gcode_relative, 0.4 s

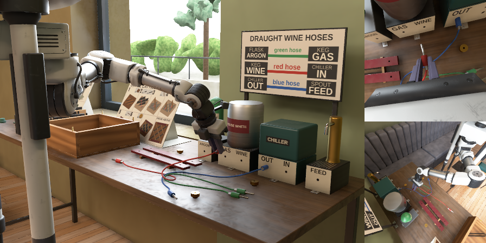R 780 -102 105, 50 1 -87, 1 -100 -1, 15. Base. Camera -223 -923 454, 70 69 -19, 70 -71 0

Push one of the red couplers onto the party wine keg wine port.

G91 G1 X39.0 Y-3.1 Z-45.4 A0.0 B0.6 C-0.5 S0.0
